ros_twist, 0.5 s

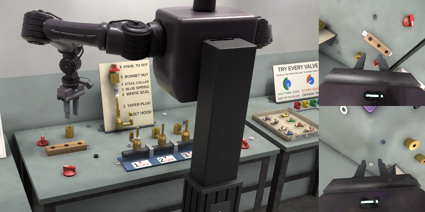R 546 -246 113, 11 13 -99, -76 65 0, 36. L 442 326 155, 0 0 -100, -55 83 0, 37. Base. Camera -1121 741 896, 82 -42 -40, -43 -90 6

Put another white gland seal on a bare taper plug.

right_twist: {linear: {x: 0.103, y: 0.090, z: -0.067}, angular: {x: 0.05, y: -0.04, z: -0.48}}
right_gripper: {position: 0.036}
left_twist: {linear: {x: 0.000, y: 0.000, z: 0.000}, angular: {x: 0.00, y: 0.00, z: 0.00}}
left_gripper: {position: 0.037}
cmd_vel: {linear: {x: 0.000, y: 0.000}, angular: {z: 0.000}}
